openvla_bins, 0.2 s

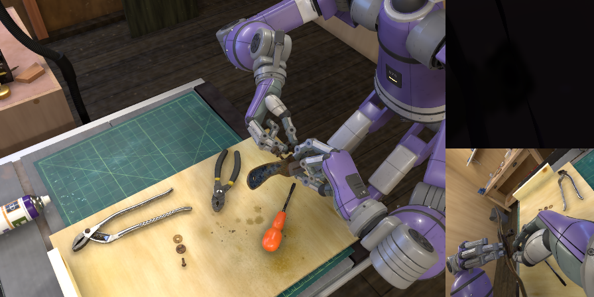R 121 -10 756, 56 76 -34, -82 57 -6, 6, tips 14 36 124, 24 58 125, 6 56 126, -10 43 56. L 142 33 719, -63 -8 77, 5 99 15, 19, tips 14 -32 124, 23 -66 125, 7 -66 124, -10 -43 55. Camera 1618, 1 -66 -75

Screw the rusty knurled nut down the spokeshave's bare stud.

128 128 128 128 128 128 0 127 123 129 129 130 128 128 130 129 128 128 128 128 128 128 128 128 128 10 128 128 128 128 128 128 128 128 128 128 128 128
